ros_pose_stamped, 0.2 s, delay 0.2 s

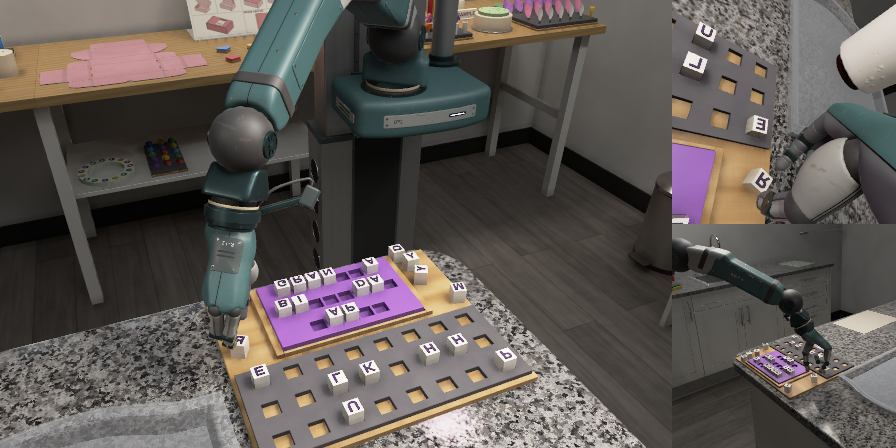R 588 -435 59, -24 0 -97, 86 -46 -21, 15, tips 15 25 124, 15 68 126, 6 43 74. Base. Camera 1143 -484 561, -80 26 -54, 31 95 0
pose: {position: {x: 0.5876, y: -0.4355, z: 0.0590}, orientation: {x: -0.848, y: -0.516, z: 0.102, w: 0.061}}
gripper: {position: 0.0153}
thumb: {thumb_x: 0.0153, thumb_y: 0.0254, thumb_z: 0.1238}
index: {index_x: 0.0149, index_y: 0.0682, index_z: 0.1255}
middle: {middle_x: 0.0064, middle_y: 0.0433, middle_z: 0.0740}
base: {forward: 0.0000, left: 0.0000, turn_left: 0.000}

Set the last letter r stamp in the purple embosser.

pose: {position: {x: 0.5875, y: -0.4355, z: 0.0355}, orientation: {x: -0.848, y: -0.516, z: 0.102, w: 0.061}}
gripper: {position: 0.0100}
thumb: {thumb_x: 0.0153, thumb_y: 0.0284, thumb_z: 0.1248}
index: {index_x: 0.0149, index_y: 0.0622, index_z: 0.1255}
middle: {middle_x: 0.0064, middle_y: 0.0434, middle_z: 0.0743}
